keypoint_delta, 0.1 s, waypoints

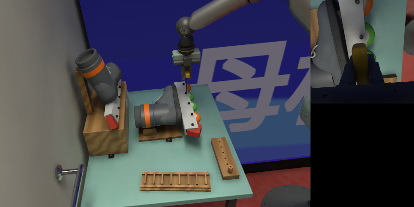R 90 620 1042, 0 100 0, 100 0 5, 17. Base. Camera 833, -4 58 81, 100 7 0

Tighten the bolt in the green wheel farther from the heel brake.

R499500517520500491480500509 B500500500
